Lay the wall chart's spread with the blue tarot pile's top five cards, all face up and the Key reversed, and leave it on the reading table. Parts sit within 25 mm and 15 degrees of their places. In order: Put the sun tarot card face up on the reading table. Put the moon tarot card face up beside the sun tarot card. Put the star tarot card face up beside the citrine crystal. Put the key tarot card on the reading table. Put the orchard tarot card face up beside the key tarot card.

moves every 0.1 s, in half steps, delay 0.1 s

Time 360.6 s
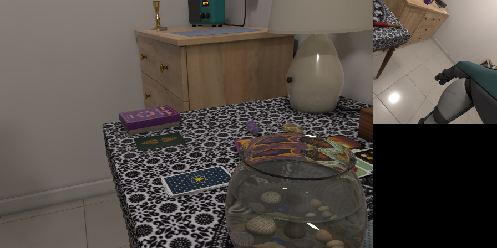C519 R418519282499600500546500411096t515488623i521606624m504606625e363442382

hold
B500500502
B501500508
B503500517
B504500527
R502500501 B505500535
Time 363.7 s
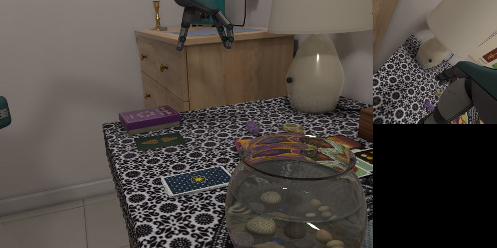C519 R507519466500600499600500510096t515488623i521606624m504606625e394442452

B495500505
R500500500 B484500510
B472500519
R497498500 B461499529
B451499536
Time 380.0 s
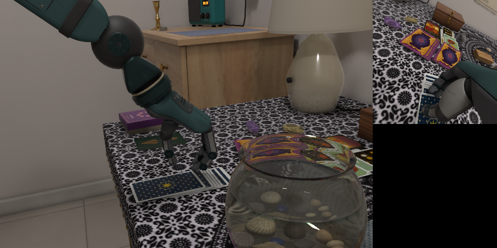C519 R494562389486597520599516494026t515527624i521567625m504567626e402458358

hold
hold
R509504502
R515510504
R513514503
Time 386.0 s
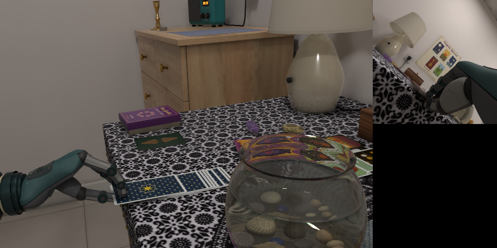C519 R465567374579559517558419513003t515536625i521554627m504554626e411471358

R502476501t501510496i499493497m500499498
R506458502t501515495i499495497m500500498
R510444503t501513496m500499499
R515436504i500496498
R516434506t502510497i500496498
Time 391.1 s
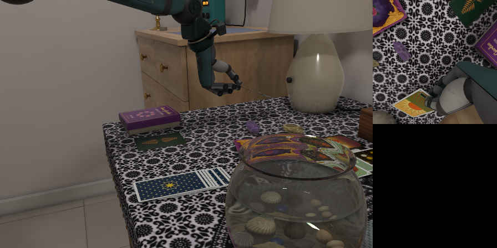C519 R530547472581548533451587495000t516539624i521549625m505553624e429479412

hold
R497496497
hold
hold
hold
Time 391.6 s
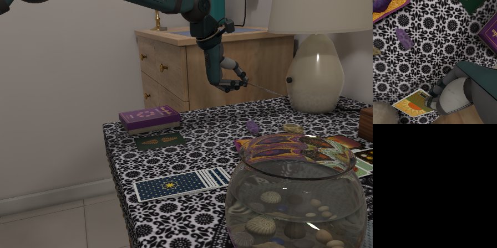C519 R532546475581548533451587495000t516539624i521549625m505553624e430479414

hold
R509512502
R517528504
R517540504
R516540503500502500500
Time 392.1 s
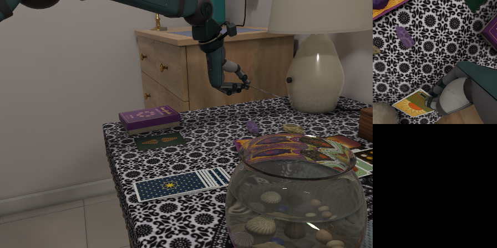C519 R535550475581548533451587495000t516539624i521549625m505553624e432485415

R510534501
R504528501500500500500
R498522499
R496518499
R496512499
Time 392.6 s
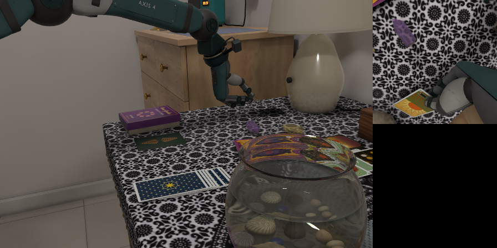C519 R536559475581548533451587495000t516539624i521549625m505553624e434489416

hold
hold
hold
Rt501505499i500499500m500498499
Rt500501500i500501500m500499500
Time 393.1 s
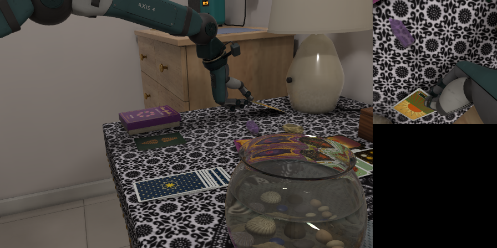C519 R535560475581548533451587495000t516539624i521549625m505552624e434489416

Rt500498500i500502501m500502500
Rt500496500i500504501m500505500
Rt500493499i500513501m500508500
Rt500493500i500515500m500506501
Rt499498500i500510499
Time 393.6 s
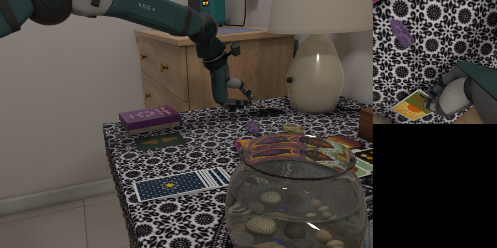C519 R535560475581548533451587495008t516534624i521556627m505558624e434489416

Ri500503499
Ri500498500
R503502500
R498502499
R485502496
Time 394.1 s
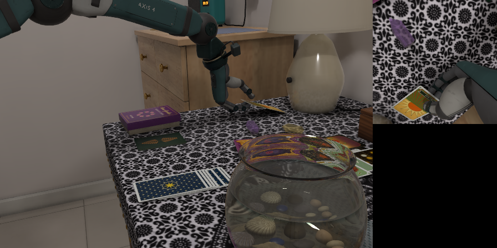C519 R536560475581548533451587495013t515533624i521561626m505560625e434489416

R474500491
R468498489500498500500
R473494488503506503500t500493500i500507499m500507500
R486484483508520506500
R491480474515540510500i500506500
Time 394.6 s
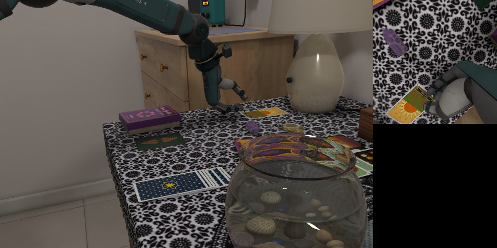C519 R530559473582548531450587498018t515530624i521563625m505563625e430479414

R491484461522560514500
R488488453528572516500
R489490448533578517500
R489494448533582517500
R487496450534582518500
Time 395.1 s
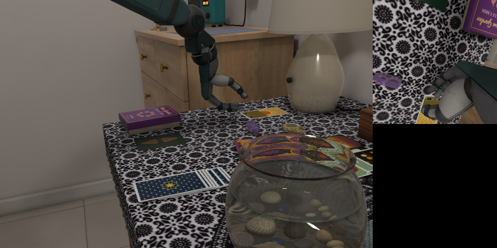C519 R527556459582556492454574549026t515526624i521567625m505567625e428471409

R487496450534582518500
R489496451534582518500
R490498453534582518500
R490498453535582517500
R492498454534582516500
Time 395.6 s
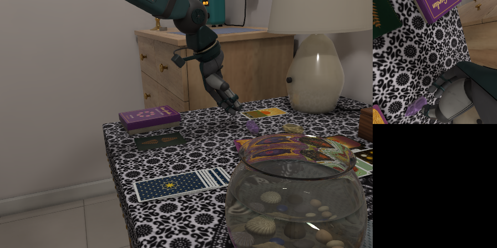C519 R523556445551576460500546589026t515526624i521567625m505567625e427465403

R492498454534582516500
R495498454535582514500
R496498452537582513500
R497496451537582513500
R497498451537582513500
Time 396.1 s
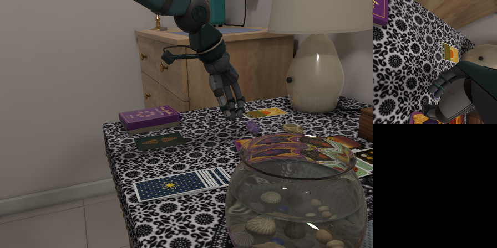C519 R519556433509594466562522575026t515526624i521567625m505567625e426460395

R500496448538582511500
R501498446538582511500
R501498449535576508500
R502500452532568509500
R501500456526556506500
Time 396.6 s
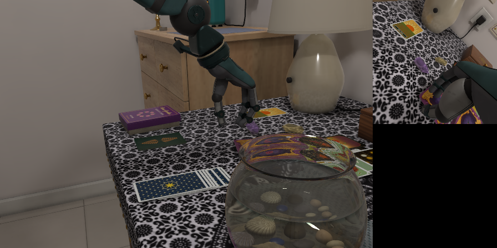C519 R518555421486599503597513519026t515526624i521567625m505567625e424456388

R501502464520544504500
R502502476513528503500
hold
R501500496500502500500
hold
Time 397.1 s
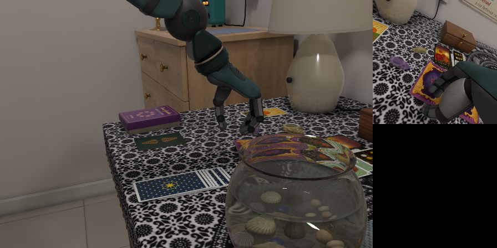C519 R519556415486597520599515493026t515526624i521567625m505567625e424455385

hold
R500500500500500500500 B496500500
B485500500
B470500500
B456500500
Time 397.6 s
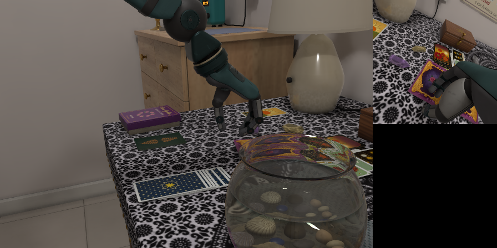C519 R516556412486597520599516493026t515526624i521567625m505567625e420455380

B448500501
B445500501
B448500500
B457500500
B470500500
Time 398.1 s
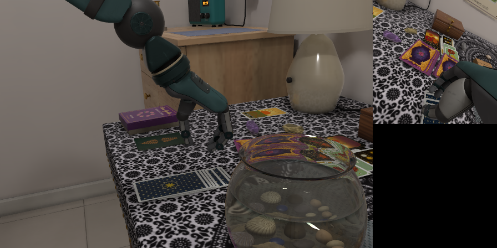C519 R498555391486597520599515493026t515526624i521567625m505567625e402455360

B485500500
hold
hold
hold
hold
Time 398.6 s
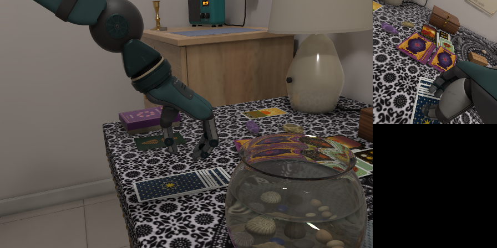C519 R494556387486597520599515493026t515526624i521567625m505567625e399455357

R507512504
R518524507
R519532506
R515534504
R507528504
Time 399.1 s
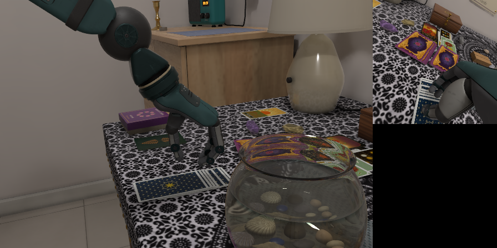C519 R497561388486597520599516493026t515526624i521567625m505567625e404460359

R503522503
R500514500
R498508499
R491504498
R484500494
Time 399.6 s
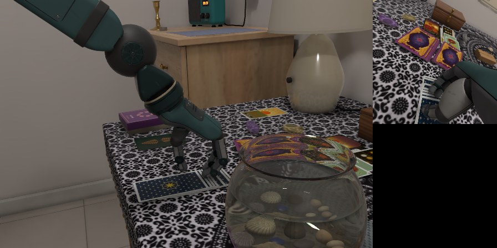C519 R498565389486597520599515493026t515526624i521567625m505567625e405461359

R481500494
R485500496
R487500497
R487500497
R485500496
